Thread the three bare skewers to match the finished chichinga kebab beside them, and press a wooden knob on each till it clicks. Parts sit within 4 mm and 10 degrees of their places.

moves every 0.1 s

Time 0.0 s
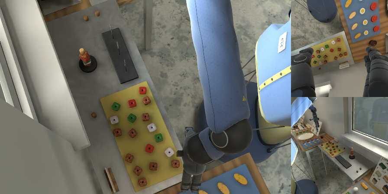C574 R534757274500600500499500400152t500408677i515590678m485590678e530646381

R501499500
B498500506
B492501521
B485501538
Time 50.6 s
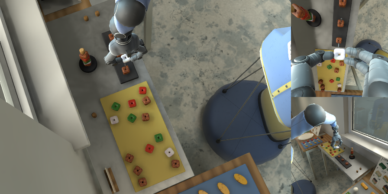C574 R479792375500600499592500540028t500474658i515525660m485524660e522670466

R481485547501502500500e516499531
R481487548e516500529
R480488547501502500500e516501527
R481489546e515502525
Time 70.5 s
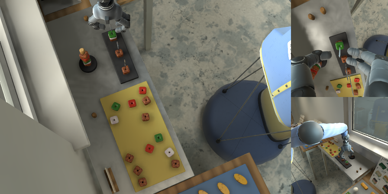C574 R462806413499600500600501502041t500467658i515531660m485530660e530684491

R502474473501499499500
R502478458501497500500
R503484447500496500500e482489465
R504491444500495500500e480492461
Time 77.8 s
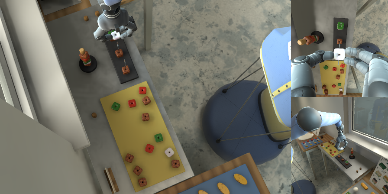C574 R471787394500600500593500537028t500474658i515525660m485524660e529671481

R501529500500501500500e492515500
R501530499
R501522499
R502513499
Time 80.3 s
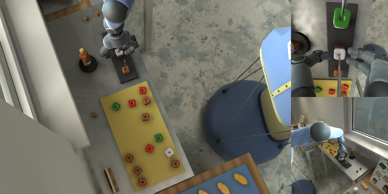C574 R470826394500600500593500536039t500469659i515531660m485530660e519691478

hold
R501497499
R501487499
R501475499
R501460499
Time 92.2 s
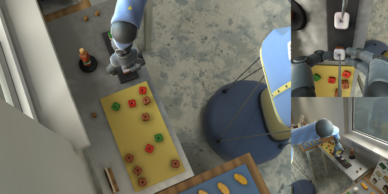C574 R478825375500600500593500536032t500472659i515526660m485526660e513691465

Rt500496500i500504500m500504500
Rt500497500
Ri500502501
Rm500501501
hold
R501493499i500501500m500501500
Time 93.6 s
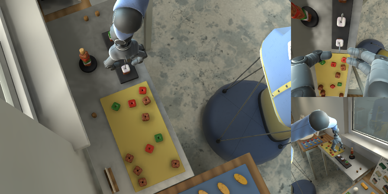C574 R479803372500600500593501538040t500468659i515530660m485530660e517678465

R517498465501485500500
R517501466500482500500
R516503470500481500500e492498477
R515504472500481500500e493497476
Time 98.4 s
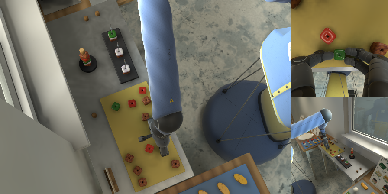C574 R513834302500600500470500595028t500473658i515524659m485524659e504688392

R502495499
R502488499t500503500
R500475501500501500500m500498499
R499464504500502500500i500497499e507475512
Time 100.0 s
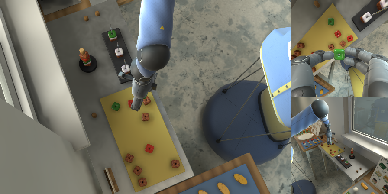C574 R496793339500600499540501592027t500474659i515523660m485523660e514667439

R483488537501518500500e509499534
R483489538501519500500e510499533
R484490538501519500500e510502532
R484491538501518500500e510504532
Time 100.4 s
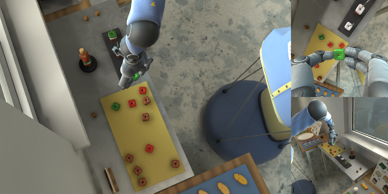C574 R488789356500600500564500577027t500474659i515523660m485523660e519667454

R483492538501518500500e509505530
R483493538501519500500e509505530
R482494539501519501500e510506530
R482495539500518501500e511507529
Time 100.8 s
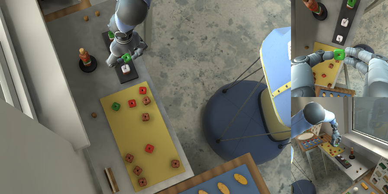C574 R480786373500600500583500556027t500474659i515523660m485523660e523668468

R482496541500516500500e512507529
R482496542501515500500
R485496535501510500500
R490497524501504501500
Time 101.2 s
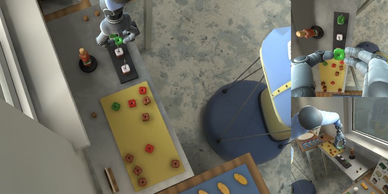C574 R473785390500600499592500538027t500474659i515523660m485523660e528671479

R494498514501501501500
R497498507
hold
R501499500
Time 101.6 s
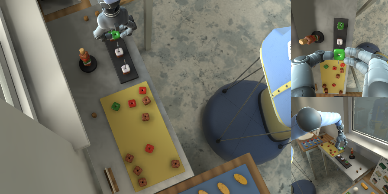C574 R470785394500600500593500537027t500474659i515523660m485523660e529671481

hold
hold
R501508500
R502518500
R502528500500499500500e493514500
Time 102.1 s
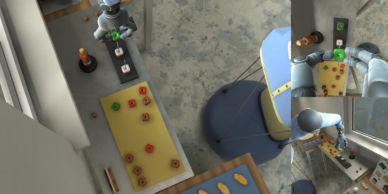C574 R471789395500600500593500537027t500474659i515523660m485523660e528674481

R501530500
R501523499
R502513499
R502509499
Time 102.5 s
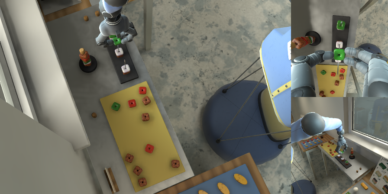C574 R471800395500600500592500538027t500474659i515523660m485523660e526678481

R501511499
R501521499
R501531499
R501537500e490520497
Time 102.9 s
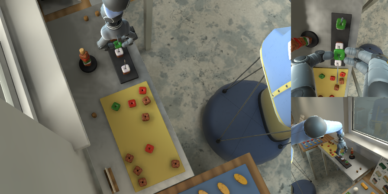C574 R471809395500600500592500538027t500474659i515523660m485523660e523684480

R501536499
R502528499i500497498m500498500
R502520499
R501508500
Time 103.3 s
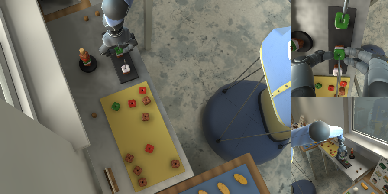C574 R470822395500600500592500538027t500474659i515523660m485523660e520690479

R501502500
R501498499
hold
hold
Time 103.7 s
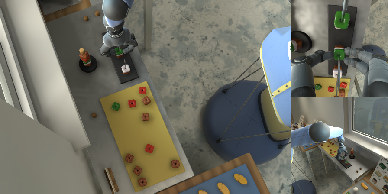C574 R471823395500600500592500538027t500474659i515523659m485523660e520691479

hold
Rt500502499i500499500m500499500
Rt500500499i500499500m500499500
Rt500498500i500501500m500502500
Rt500497500i500503500m500503500
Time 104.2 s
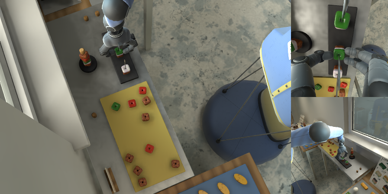C574 R470823395500600500592500538029t500472659i515524660m485524660e520691479

Rt500496500i500504500m500505500
Rt500495500i500506500m500506500
Rt500497500
hold
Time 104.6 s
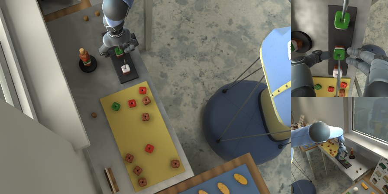C574 R470823395500600500592500538039t500468659i515529660m485530660e520691479

Ri500502500
hold
R501493499
R501483499
R501470500e507484502
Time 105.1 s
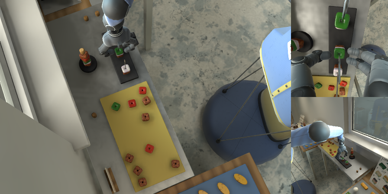C574 R470820395500600500592500538041t500468659i515531660m485531660e521689480

R502458499
R501454497
R501460495
R500468486501497499500
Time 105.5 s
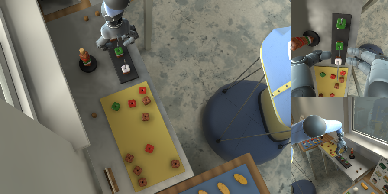C574 R471803394499600499592501538041t500468659i515531660m485531660e525680481

R499474473501492499500e494484477
R498481459500488500500e488486467
R499489451500485500500e484491461
R499498447500483500500e481496456
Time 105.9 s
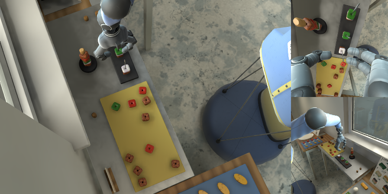C574 R470795379500600500585500553041t500468659i515531660m485531660e521674468

R499506447500483500500e480501455
R499513448500483500500e480506455
R499518449500483500500e481510456
R499523452499483501500e482513457
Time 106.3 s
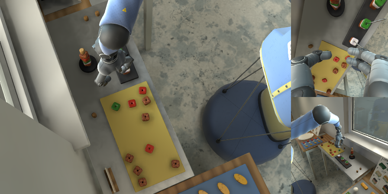C574 R469800357501600501569499573041t500468659i515531660m485531660e513675447

R499527455499483501500
R499532460499483501500
R500538465499484501500
R500537474499488501500
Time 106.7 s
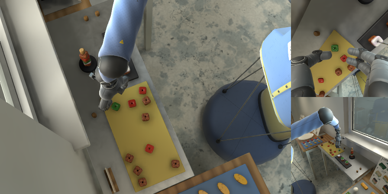C574 R468814339500600500549500587041t500468659i515531660m485531660e506682430

R500530484500494500500
R501518493500498501500
R501507497
hold
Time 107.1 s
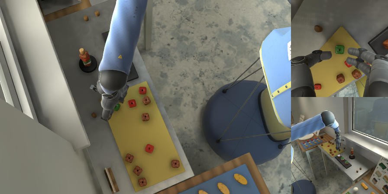C574 R468823335500600501543500590041t500468659i515531660m485531660e503687424

R501499500
hold
R501504499
R501512499
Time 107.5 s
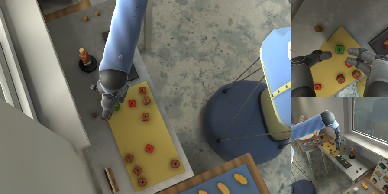C574 R468824335499600500543500590041t500468659i515531660m485531660e503688424

R502519500e496513496
R501520500e496513496
R501516499
R502511499
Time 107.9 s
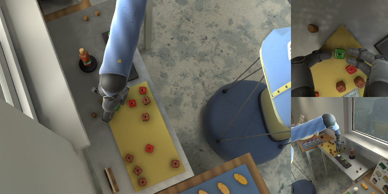C574 R468832335500600500544500590041t500468659i515531660m485531660e502693423

R502506500
hold
Rt500501500
hold
Ri500500501
Rt500506500i500496501m500496501
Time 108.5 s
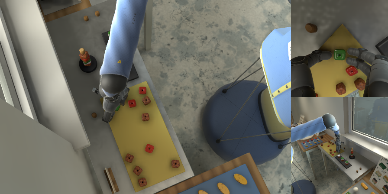C574 R468833335500600500543500590040t500467658i515530660m485530659e502693423

hold
R501502499i500495500
Rt500503500i500495500m500495500
Ri500495500
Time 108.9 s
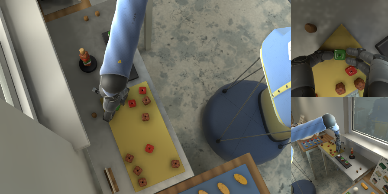C574 R468833335500600500544500590032t500473658i515526660m485528660e502693423

Rt500502500i500495500
Rt500497501i500500501m500496501
Rm500496501
Rm500496501
Rm500495500
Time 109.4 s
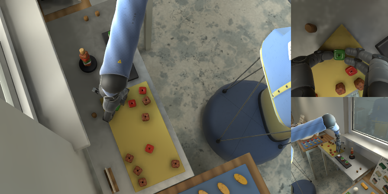C574 R468833335500600500543500590030t500472658i515524660m485525660e502694423

hold
Rt500501500m500500501
Rt500502500i500499500m500500501
Rt500504499i500497499m500499499
Rt500503499
hold
R502498499m500497500
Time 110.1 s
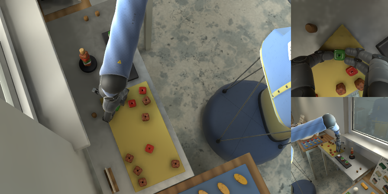C574 R468834335500600500543500590028t500473658i515524659m485524659e502694423

R502492499i500498500
R501480500
R501465502500502500500
R503456506500507500500
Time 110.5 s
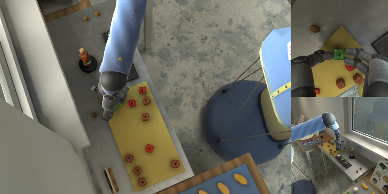C574 R468826335499600500545500590028t500473658i515523660m485523660e503689425

R505452511500513500500e510476518
R506454516500517499500e511477521
R506456520500518499500
R507460525500519499500
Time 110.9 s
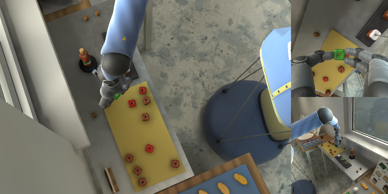C574 R470807342499600499563501577028t500473658i515523660m485523660e508678435

R508463529500519500500
R510466533501519500500
R511469535501519499500
R511473537501519499500e516491536
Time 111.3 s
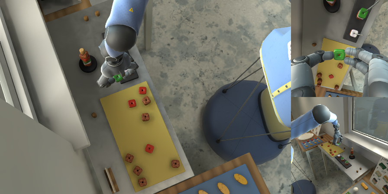C574 R473794354499600499580501559028t500473658i515523660m485523660e515673451

R511477539501518499500e518491537
R511483536501515499500
R509488529501509499500
R506494519500504499500
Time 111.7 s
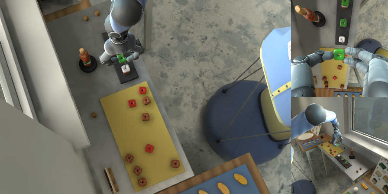C574 R477786370499600500592501538028t500473658i515523660m485523660e522670466

R504497511
R503499505501501500500
hold
R501498499501500500500
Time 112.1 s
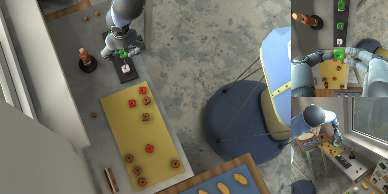C574 R478785375500600500593500536028t500473658i515523660m485523660e523670469

hold
hold
R501509501500499500500
R501519501
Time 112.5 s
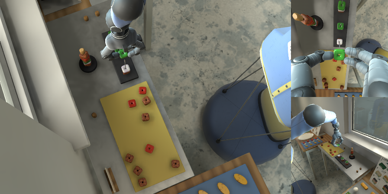C574 R478786375500600500593500537028t500473658i515523660m485523660e523671469

R501528501500499500500e493515501
R502530500
R502523499
R502514499
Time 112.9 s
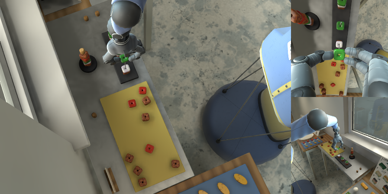C574 R478797375500600500593499538028t500473658i515523660m485523660e519677468

R501510499
R501511499
R501521499
R501531499e492518499
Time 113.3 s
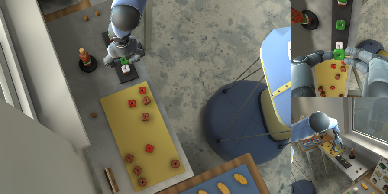C574 R478803375500600500593500538028t500473658i515523660m485523660e518681468

R501537500e491521498
R501536500e491523499
R502529499e492520498
R502520499
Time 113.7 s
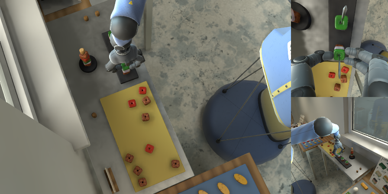C574 R478820375500600500593499537028t500473658i515523660m485523660e514689466

R501509499
hold
hold
hold
hold
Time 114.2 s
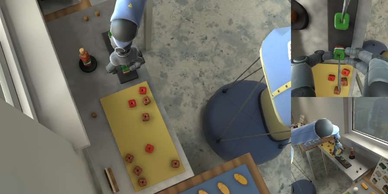C574 R478823375500600500593500537028t500473658i515523660m485523660e513691466

Rt500502500
Rt500501500i500499500m500499500
Rt500499500i500501500m500501500
Rt500498500i500502500m500502500
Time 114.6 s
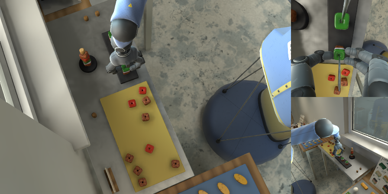C574 R478823375500600500593500537029t500472658i515524660m485524660e513691466

Rt500496500i500504500m500504500
Rt500495500i500505500m500505500
Rt500497500i500505500m500505500
hold
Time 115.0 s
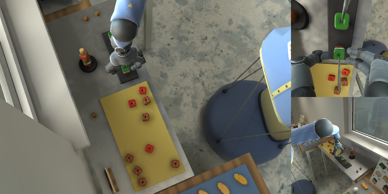C574 R478823375500600500593500537039t500468658i515529660m485529660e513691466

hold
hold
R502497499
R502488499
R501476500
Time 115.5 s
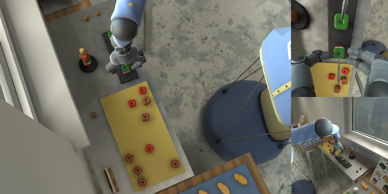C574 R478820375500600500593500538040t500468658i515530660m485530660e514690466

R501462500
R501455498e511475505
R501458495
R502468489500499500500
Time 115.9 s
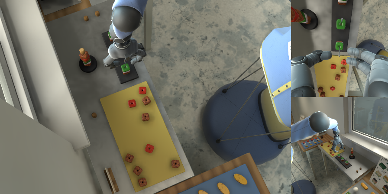C574 R479805375499600500593501538040t500468658i515530660m485530660e518680468

R502477475500497500500
R502484462501494500500
R503492450501490500500e486493456
R504498445500487500500e485496452
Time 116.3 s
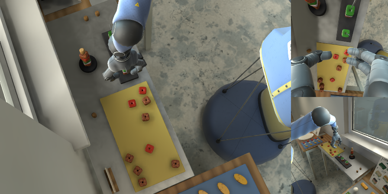C574 R479798357500600500588500548040t500468658i515530660m485530660e515676455

R505503444500486500500e485500452
R505506445500486500500e485504451
R505510445500486500500e486508451
R504511445499486500500e489507450
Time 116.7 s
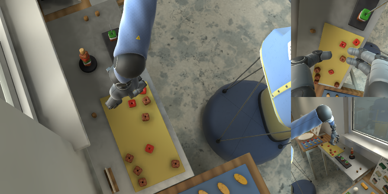C574 R481801334500600501576499565040t500468658i515530660m485530660e509676433

R504513446499486500500
R504513447499486501500
R505515446499485501500
R504517447500486501500
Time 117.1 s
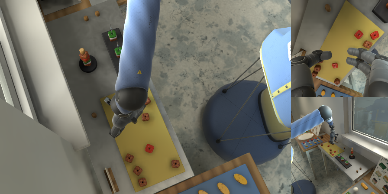C574 R482807314500600500562500578040t500468658i515530660m485530660e506679411

R504519447500486501500e497515447
R504519448499486500500e500514449
R505521450499487500500
R504522454499490501500
